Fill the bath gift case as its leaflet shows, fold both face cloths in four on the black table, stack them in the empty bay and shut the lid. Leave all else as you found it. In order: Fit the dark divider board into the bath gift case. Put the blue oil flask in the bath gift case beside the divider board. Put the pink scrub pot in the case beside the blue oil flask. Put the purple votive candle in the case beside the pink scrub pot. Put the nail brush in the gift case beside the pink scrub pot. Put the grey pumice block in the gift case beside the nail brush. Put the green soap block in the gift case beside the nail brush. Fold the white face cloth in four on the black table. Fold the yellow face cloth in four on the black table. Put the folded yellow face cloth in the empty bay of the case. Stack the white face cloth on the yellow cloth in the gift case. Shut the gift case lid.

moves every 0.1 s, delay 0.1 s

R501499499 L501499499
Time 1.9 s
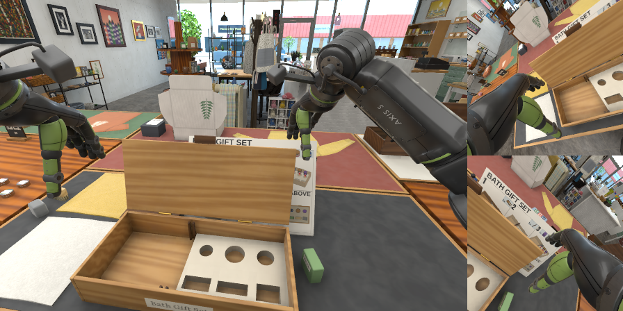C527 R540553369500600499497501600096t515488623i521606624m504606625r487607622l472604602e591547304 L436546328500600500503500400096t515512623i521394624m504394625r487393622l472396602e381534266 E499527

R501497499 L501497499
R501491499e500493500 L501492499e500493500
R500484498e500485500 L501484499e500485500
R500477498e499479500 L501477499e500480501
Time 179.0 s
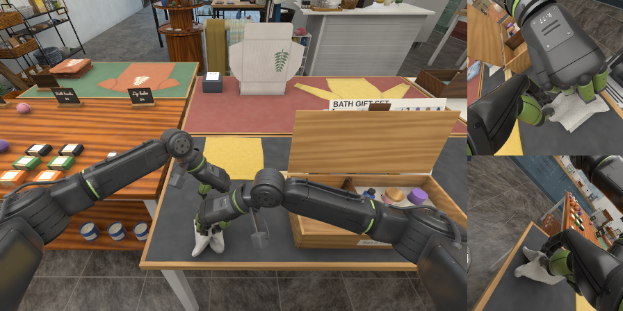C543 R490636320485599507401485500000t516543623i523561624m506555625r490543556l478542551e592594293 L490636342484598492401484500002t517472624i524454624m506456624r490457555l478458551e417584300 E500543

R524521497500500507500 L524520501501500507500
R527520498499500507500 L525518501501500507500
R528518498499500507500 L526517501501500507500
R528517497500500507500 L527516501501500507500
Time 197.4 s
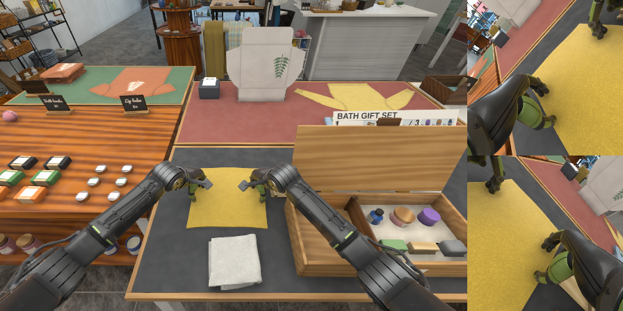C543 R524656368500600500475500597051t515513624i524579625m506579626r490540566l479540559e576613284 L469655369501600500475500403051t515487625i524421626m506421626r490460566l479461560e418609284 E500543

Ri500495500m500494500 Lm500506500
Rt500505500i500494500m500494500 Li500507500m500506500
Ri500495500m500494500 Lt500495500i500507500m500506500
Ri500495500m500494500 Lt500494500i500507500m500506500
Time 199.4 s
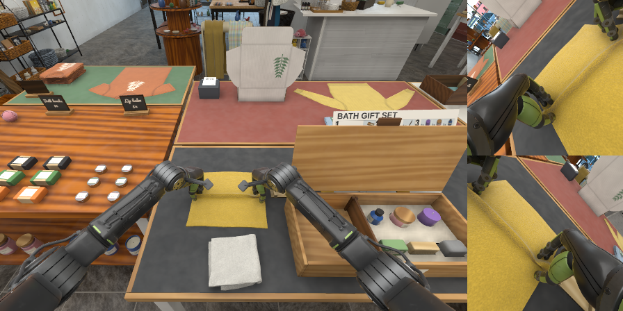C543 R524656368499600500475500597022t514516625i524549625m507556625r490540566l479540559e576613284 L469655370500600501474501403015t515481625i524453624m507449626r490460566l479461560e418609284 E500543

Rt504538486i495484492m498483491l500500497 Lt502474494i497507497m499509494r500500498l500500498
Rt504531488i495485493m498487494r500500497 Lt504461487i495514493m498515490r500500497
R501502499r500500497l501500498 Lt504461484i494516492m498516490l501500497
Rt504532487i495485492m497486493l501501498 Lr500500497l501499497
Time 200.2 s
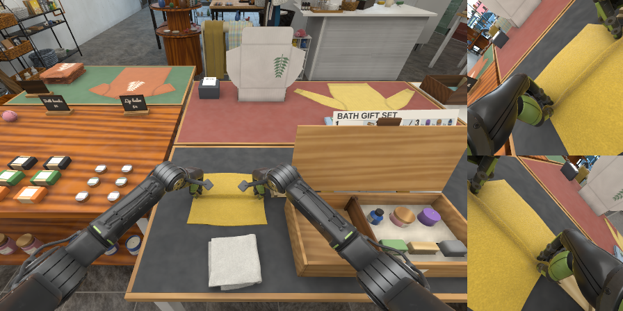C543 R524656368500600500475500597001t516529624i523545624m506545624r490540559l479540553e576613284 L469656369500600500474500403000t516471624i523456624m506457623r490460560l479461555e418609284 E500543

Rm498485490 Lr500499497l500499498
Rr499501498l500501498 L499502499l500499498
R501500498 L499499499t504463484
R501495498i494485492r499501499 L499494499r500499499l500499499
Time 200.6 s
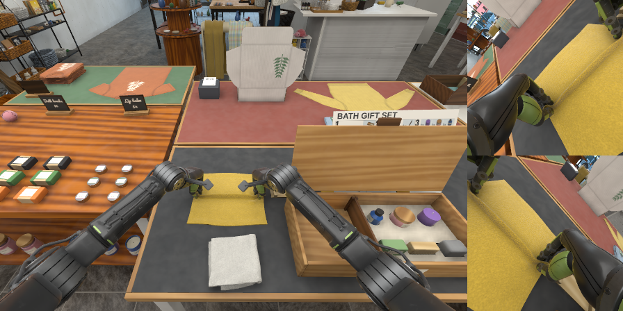C543 R524656368500600500475500597000t516530624i523545624m506545624r490541556l479541551e576613284 L469655369500600500474500403000t516470624i523455624m506457623r490459557l479459552e418609284 E500543

R501486499r500502499 L499485499500500500500l500499499
R501477499 L499476499r499499499
R501470501500500499500 L499470501r499499499
R501468504 L499468504t504463483
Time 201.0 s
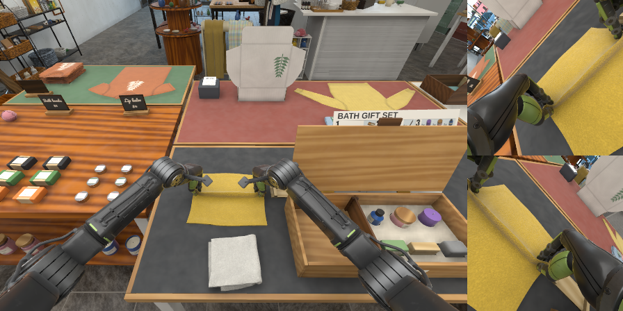C543 R524647368500600500475500597000t516530624i523545624m506545624r490543556l478541551e577611285 L469647369500600500474500403000t516470624i523455624m506457623r490458557l478458551e417606285 E500543

R501467508 L499466508r500499499
R501467511 L499466511
R501466513 L500466513
R501467513 L500467512
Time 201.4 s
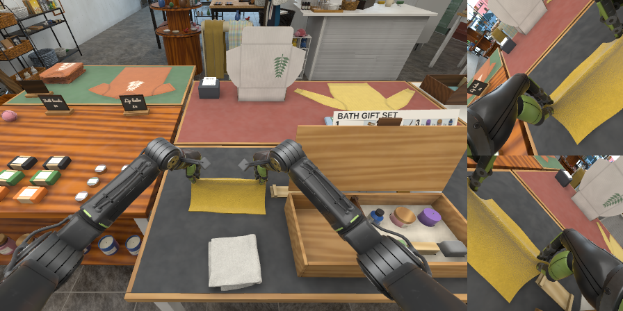C543 R524633373500600500475501597000t516530624i523546624m506545624r490543556l478541551e576605291 L469633374500600500474500403000t516469624i523455624m506457623r490457556l478458551e418600290 E500543

R501474508502499500500 L499474507502500500500r500499500
R501485502504499500500 L499485501504500500500
R501502492506500500500 L499503492506500500500
R501517484508500500500 L500518484507500500500
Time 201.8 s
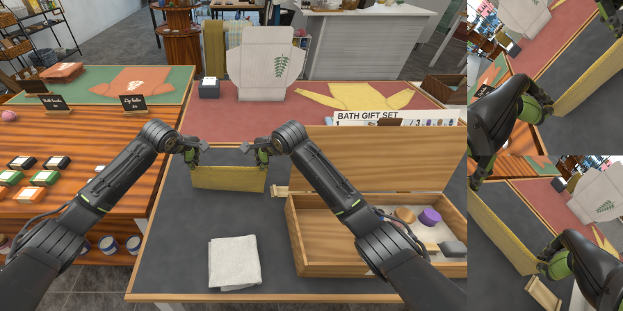C543 R524626375500600504474497597000t516530624i523546624m506545624r490543556l478541551e577604292 L469626376500600504474504403000t516469624i524455624m506457623r490457556l478458551e417599291 E500543

R501525479509500500500 L500525478508500500500
R501524477509500500500 L500524477509500500500
R500524476508500500500 L500523477509500500500e488516473
R500523476508500500500 L499523476509500500500e489515473
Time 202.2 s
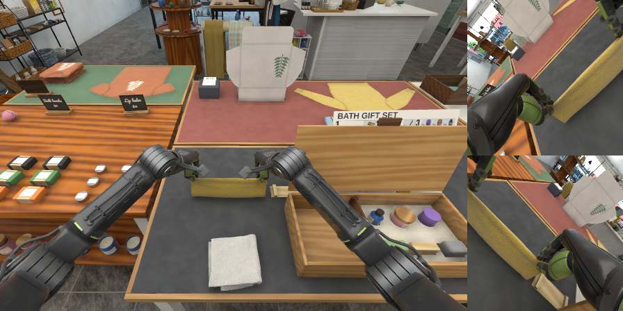C543 R524637367500599516474484595000t516530624i523546624m506545625r490543556l478541551e582614280 L469636368500599517474516405000t516469624i524454624m506456624r490457556l478458551e411608279 E500543

R500522475509500500500 L499522475509500500500e491516471
R500521474510500500500t503535484 L500521474509500500500e493516469
R501520473510500500500 L500519473510500501500e495516467
R501518472510500499500 L500518472510500501500e496515465
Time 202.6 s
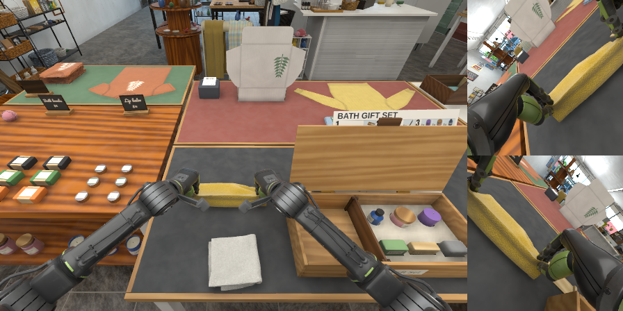C543 R524647356500595532475469592000t516531624i524546624m506546625r490543556l478541551e586621265 L469646356500595532474531408000t516469624i524454624m506456624r490457556l478458551e408615265 E500543

R500515472509499499500 L500516472509499500500e497513466
R500512473507499500500 L500512474507500500500e498510469
R501509476504500500500 L500508476504500500500e498506475
R501505480 L500505479502500500500
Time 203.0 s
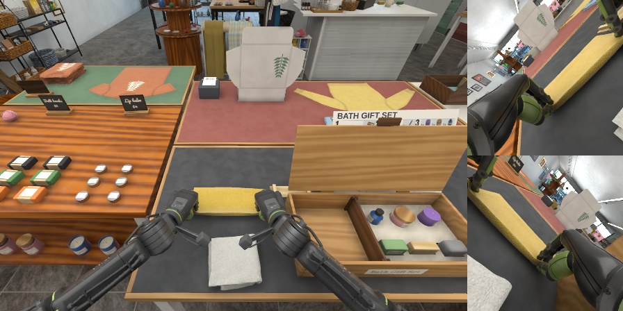C543 R524652346500591541474461588000t516531624i524546624m506546625r490543556l478541551e588625252 L469652347500591541474540412000t516468624i524454624m506456624r490457556l478458551e406619252 E500543

R500502485501500500500 L500503485
R500501490e504500494 L500501490
L500500495
R500499498
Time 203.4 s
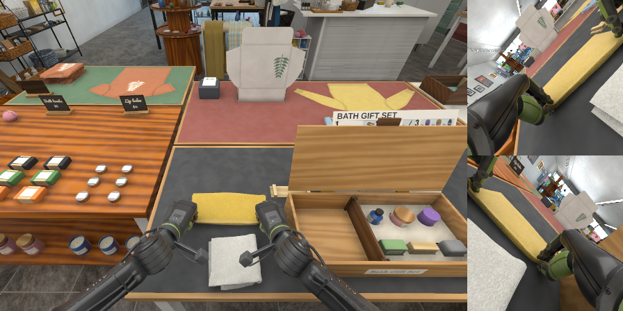C543 R524654341500591542474459588000t516531624i524546624m506546625r490543556l478541551e589625249 L469653341500591542475541412000t516468624i524454624m506456624r490457556l478458551e406620248 E500543

hold
hold
R501499499t503534486i494484492l500501500 Lt503465485i494515492
Rt502525491i497494497m499494494r500499502l500500501 Lt501475491i497506497m499503496r500501502l500501501
Rt500504498i501512501m500514500r500498506l501499503 Lt499496498i501488501m501484501r500501503l500501503
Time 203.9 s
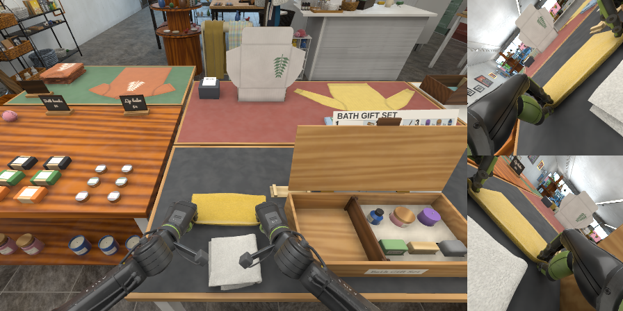C543 R524654340500591542474459588001t516532624i523548625m506548625r490543557l478542551e589625249 L469653341500591542475541412000t517467624i524451625m505454624r490457557l478459552e406620248 E500543

Rt499489501i501521501m501529502r500499506l501498507 Lt498512501i501476501m500475502r500502508l501503506
Rt499485501i501523500m501524500r500498508l500498505 Lt498516501i500475500m501472502r500502507l501502507
Rt499484502i499519500m500518500r500499505 Lt499517501i499480499m500480500
Rt499494500m500505499l500500502 Lt500507500i499492499m500492499r500501503
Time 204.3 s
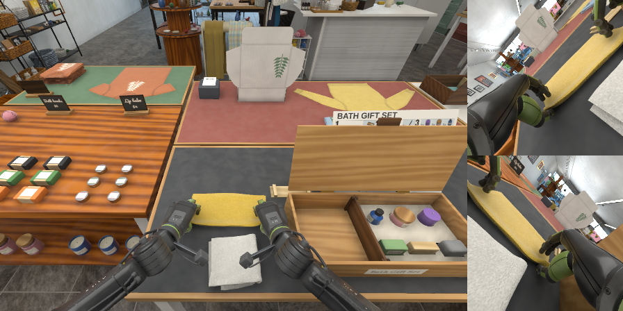C543 R524653341500591542474459588035t515522624i524571625m507573625r490540564l478539557e589625249 L469653341500591542475541412036t515478624i524427625m506427625r490460564l479461558e406620248 E500543

Rt500496500i500504500r500500502 Lt500504500i500499500m500499500
R500500499t500496500m500499500r500500501
Ri500499500l500500501
R500499499t500496501 L500499499t500503501
R500497499t500495501 L500496499t501504501
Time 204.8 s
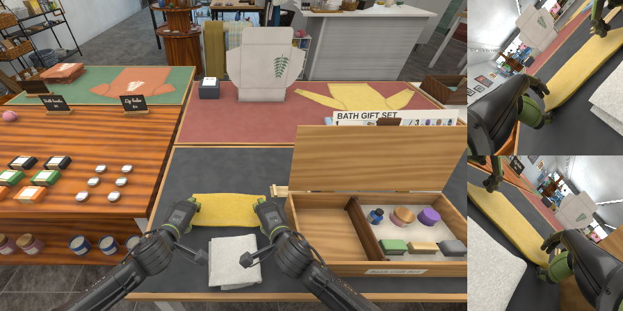C543 R524653341500591542474459588039t515521624i523574625m506574625r490540566l478540559e589625249 L469653341500591542475541412039t515479624i524426625m506426625r490460566l479461559e406620248 E500543

R500493499l501500501 L500492499
R500485499 L500485499t500502500
R500478499t500501500 L500478499t500499500
R500470499t500502500 L501469500500501500500t500498500
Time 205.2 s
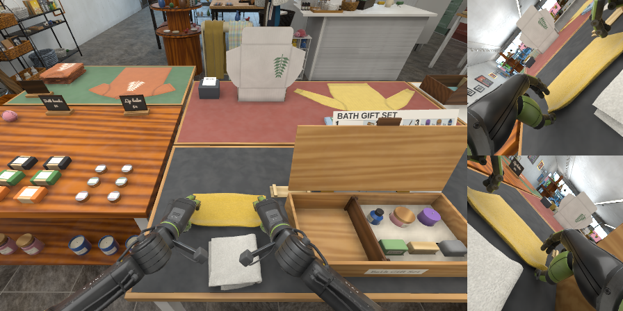C543 R524648340500591542474459588043t515517625i523574625m506574625r490540566l479539560e589625250 L469647341500591542475541412042t515483625i524426625m506426625r490460566l479461559e404619250 E500543

R499467499499498500500t500503500 L502466501499503501500
R496475500498492498500 L505475505497508502500
R492486500497486496500 L508487510495514503500
R491493500496484496500 L510494512495516503500
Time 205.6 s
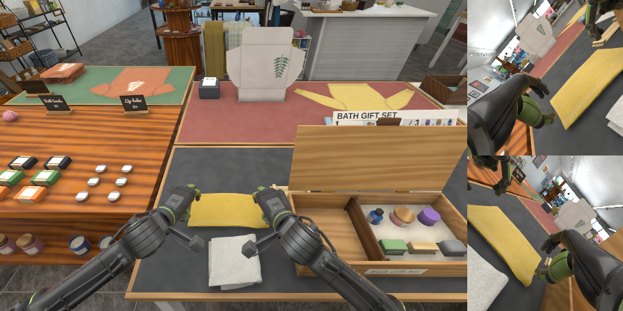C543 R522638341499592540463463585040t515519625i523574625m506574625r490540566l479539560e593621258 L471637344502592538463536414041t515481625i524426625m506426625r490460566l479461559e401613259 E500543

R491496500496484496500 L510497512495517502500
R491498499496484496500 L510498511495517502500
R490498499496484496500 L509498510495516503500
R490499499495483496500 L509498511494517503500
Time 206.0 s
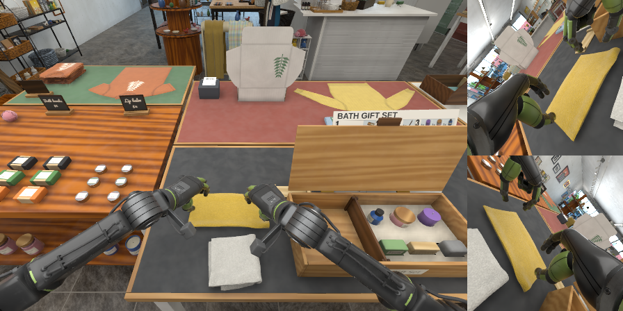C543 R518637340496594533441471575040t515519625i523574625m506574625r490540566l479539560e597615266 L475637348506595529441527424041t515481625i524426625m506426625r490460566l479461559e398605270 E500543

R491499500495483496500 L510498511494517503500
R491498501496484496500 L510498512495516502500
R491498500496484496500 L510498511495516502500
R491498499496484496500 L510498511495517503500
